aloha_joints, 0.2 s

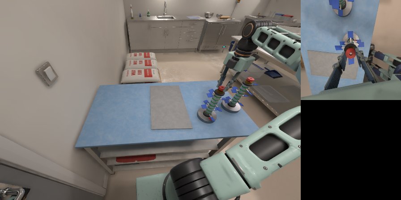R joints 83 56 86 75 -56 94 -113, 443 -365 286, 1 0 -100, -97 -26 -1, 33. Torso joints 342. Base. Camera 1 123 681, 70 -10 -71, -15 -99 0
[1.449, 0.969, 1.496, 1.316, -0.971, 1.646, -1.964, 0.24, 0.342, 0.000, 0.000, 0.000]

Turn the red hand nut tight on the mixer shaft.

[1.439, 0.922, 1.427, 1.313, -0.911, 1.617, -1.545, 0.18, 0.342, 0.000, 0.000, 0.000]
